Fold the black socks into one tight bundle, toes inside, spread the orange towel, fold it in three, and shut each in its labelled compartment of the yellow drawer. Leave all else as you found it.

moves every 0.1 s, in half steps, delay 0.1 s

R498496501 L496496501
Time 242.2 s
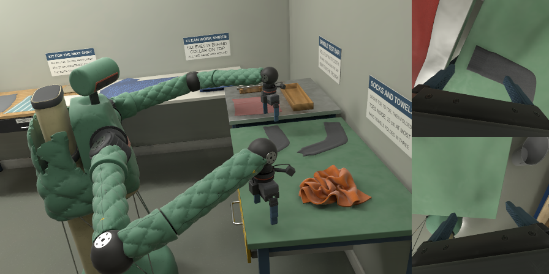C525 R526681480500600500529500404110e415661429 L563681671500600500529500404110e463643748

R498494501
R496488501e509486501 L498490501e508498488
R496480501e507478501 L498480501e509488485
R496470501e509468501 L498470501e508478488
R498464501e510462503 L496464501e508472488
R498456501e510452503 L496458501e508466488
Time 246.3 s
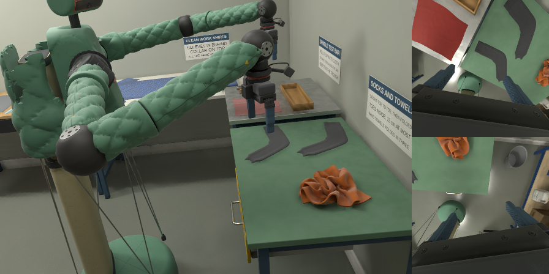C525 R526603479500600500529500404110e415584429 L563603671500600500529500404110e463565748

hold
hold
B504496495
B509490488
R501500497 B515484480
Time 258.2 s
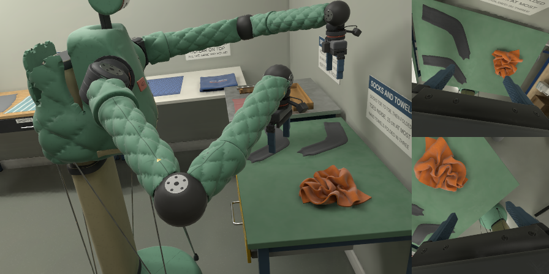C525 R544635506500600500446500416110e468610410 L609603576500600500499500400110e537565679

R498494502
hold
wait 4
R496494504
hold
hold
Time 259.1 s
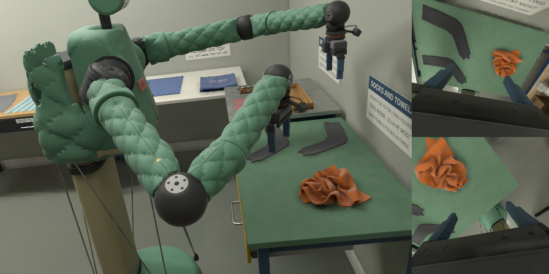C525 R544634506500600500446500416110e469610410 L609603576500600500499500400110e537565679

hold
R503502516500504500492e520496511 L501506514500500500493
R511510532500508500485e535492519 L507518530500502500486
R524520559500512500500e557508536 L514538553
R533530579500514500492 L521554573500504500480
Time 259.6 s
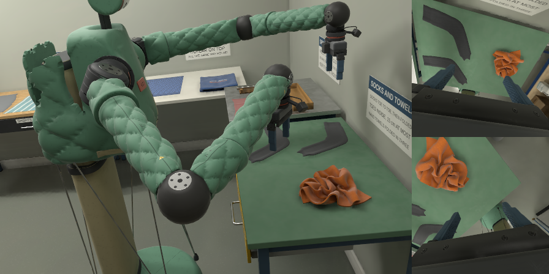C525 R545635509500600500444500417095e471608411 L610605578500600500499500400110e536566681

R540536592500516500500e579540569 L525562583
R542540598500518500492e583518570 L526566587500504500493
R542540598500520500500e581512571 L526564587500504498500
R540540598500520498493e577526579 L524566587500506498493
R540540596500518498500e571538585 L524564587
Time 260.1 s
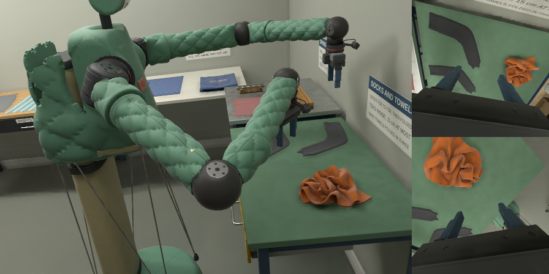C525 R555645531499600500432499427079e490613426 L617621598500600500495500400083e532574693

R542540598500518498492 L524566587500504500493
R542540598500520500500 L526566587500504500500
R542540600500520500492 L526568589500506500493e489538518
R542540596500518498500 L526566587e491530514
R542540598500518498492 L526564587500504498494
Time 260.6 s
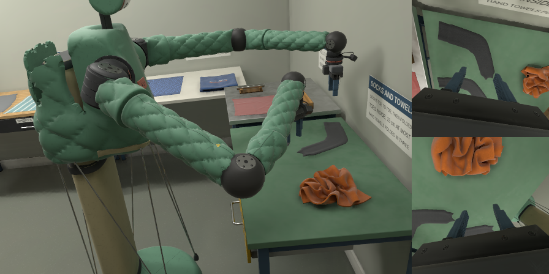C525 R567656556499600500420499440056e506622448 L624639620499600500491500400062e528583704

R542542598500520498500 L526568587500504498500
R542540596500520498500 L526566587500506500493
R540544592500518498500e540522600 L526566587500506500500
R538548588500516498500 L525566585500504498497
R535554574500512498500 L525566581500504498500e502532488
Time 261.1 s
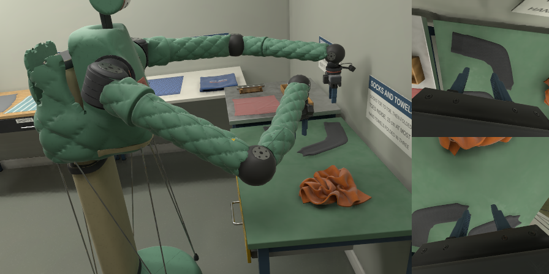C525 R578668581499600499411499454048e517629472 L632657643499600500486500401049e523591710

R528564559502506498497 L525566579
R520566545502502498497 L523566569500502498500
R517564535500500498497 L518572559500502498500
R511548524 L514572549
R505528514 L512566541
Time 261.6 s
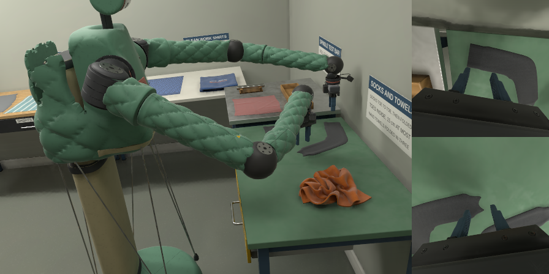C525 R585685597499600499409499459045e520636488 L638676663500600499484499401046e521598712

R502510506502500500500 L507550528502500500500
L503530516e516520459
L500512506
hold
hold
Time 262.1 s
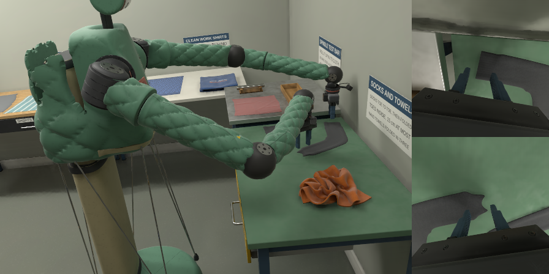C525 R586689599499600500409499459045e520638491 L641688670500600500484500401046e522603709

hold
hold
hold
R498498496
R498496494 L496492494
hold
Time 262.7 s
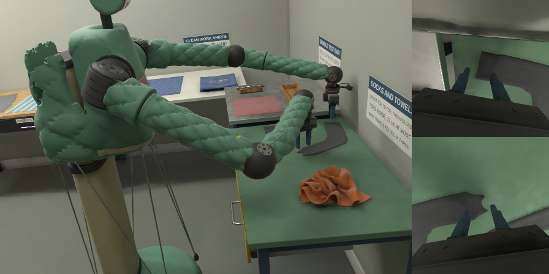C525 R586689599499600500409499459045e520638491 L641688670500600500484500401046e522603709

hold
hold
R498500500 L496498498
R500508502 L496508498
R502518506500500498500 L496520498
R502522508 L496526498
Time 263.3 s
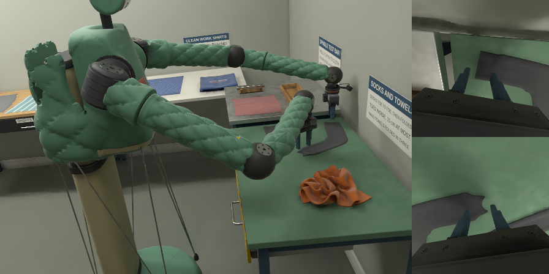C525 R586690599499600500409499459045e520638491 L640689669500600500484500401046e522604709

R502522508 L498524500
R502514504 L498514500
R500508500 L496506500
R498502498 L496502498
R496502498 L496502498
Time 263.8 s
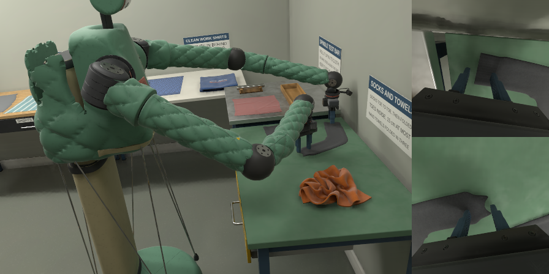C525 R587695601500600499409500459045e520640493 L640695670500600500484500401046e522607707

R498502500 L498502498
R498504500 L498502500
R498504498 L498502498
R498502498 L496502498
R498502498 L496502498
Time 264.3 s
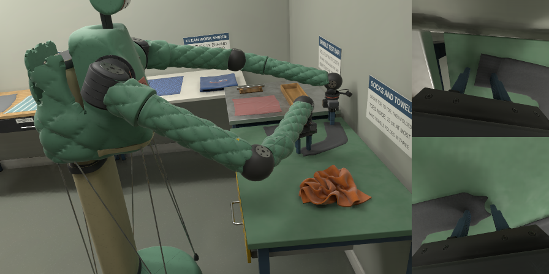C525 R587697601500600499409500459045e519641493 L640697670500600500484500401046e522608707

R498502498 L496502498
hold
L498496498
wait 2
R498498500 L498496498
R498500500 L498498498
R498502498 L498500498
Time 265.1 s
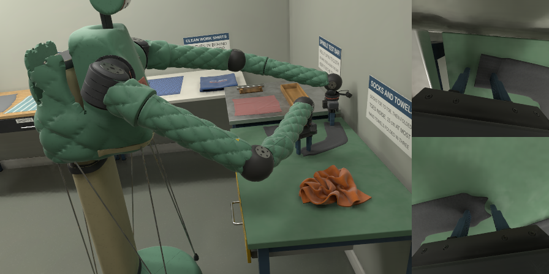C525 R587697601500600499409500459045e519642494 L640698670500600500484500401046e522608706

R498502498 L496502498
R498504498 L496504498
hold
hold
hold
